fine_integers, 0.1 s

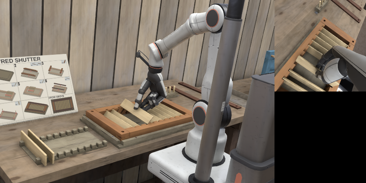R 488 -18 93, 7 58 -81, 1 -81 -58, 4, tips 22 54 176, 33 80 178, 9 79 177, -14 60 80, -31 60 72. Base. Camera -679 1062 725, 70 -63 -33, -64 -76 11
48775,-1764,9273,-25198,120,-902,354,2173,5450,17638,3345,7962,17784,916,7906,17743,-1409,6027,8001,-3122,5967,7247,0,0,0

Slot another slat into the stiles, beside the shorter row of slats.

48447,-1458,8939,-25188,136,-914,0,2255,6450,17318,3293,7541,17661,879,7517,17585,-1427,6062,7990,-3069,5965,7235,0,7,0
